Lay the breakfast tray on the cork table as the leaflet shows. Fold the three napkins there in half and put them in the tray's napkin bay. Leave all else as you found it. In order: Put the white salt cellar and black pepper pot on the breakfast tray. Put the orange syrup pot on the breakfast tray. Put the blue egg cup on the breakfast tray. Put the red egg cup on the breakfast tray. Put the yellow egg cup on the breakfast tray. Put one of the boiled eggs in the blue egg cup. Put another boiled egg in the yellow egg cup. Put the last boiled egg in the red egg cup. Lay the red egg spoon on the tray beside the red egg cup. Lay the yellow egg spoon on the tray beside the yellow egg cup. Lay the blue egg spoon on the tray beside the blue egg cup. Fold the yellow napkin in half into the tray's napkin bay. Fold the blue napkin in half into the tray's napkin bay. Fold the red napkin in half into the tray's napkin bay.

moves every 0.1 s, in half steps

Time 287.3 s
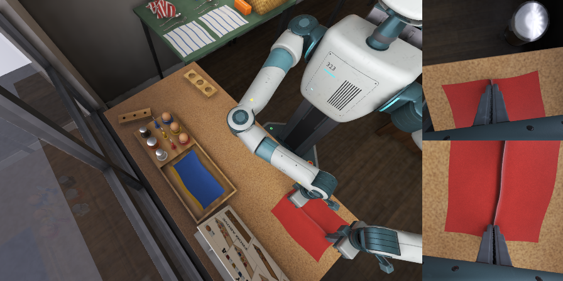C565 R593719286500600500422500437002e533653347 L625718247500600500423500437002e708635239

hold
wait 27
R498500501 L501498502
R498496501 L501494502
R500486503 L501486502
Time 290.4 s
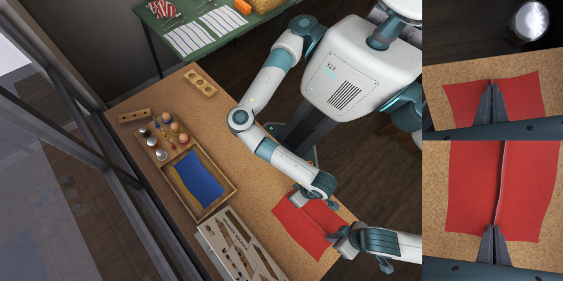C565 R593719286500600500422500437002e533653347 L625718247500600501423501437002e708635239

R500476503 L500476503
R500464503 L501464504
R500454503 L501454504
R501448504 L500446503
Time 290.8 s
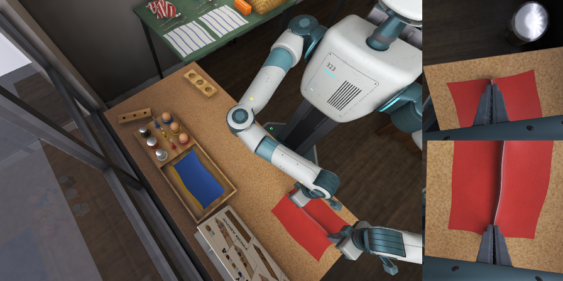C565 R592714286500600500422500437002e532650346 L625714247500600501423501437002e709634239

R501442504e498462491 L501442502
R500438503 L500440503
R500438503 L500438503
R500438503 L500438503
